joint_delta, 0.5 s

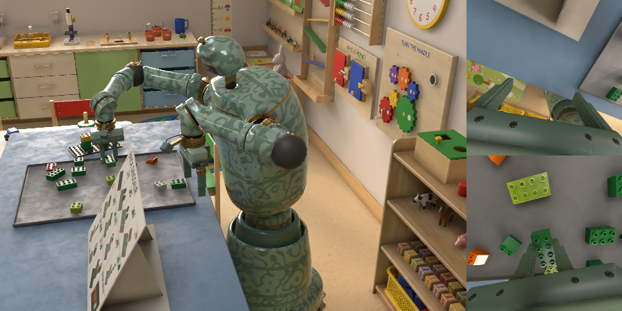R joints 121 41 -102 102 -113 102 -60, 549 -189 51, 0 0 -100, 100 -2 0, 31. L joints 162 70 -119 131 157 -119 98, 393 300 163, 0 0 -100, 0 -100 0, 110. Torso joints 156. Base. Camera 819 1597 893, -35 -83 -43, -92 39 0

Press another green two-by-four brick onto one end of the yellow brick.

R535588506511496551611490 B500500500
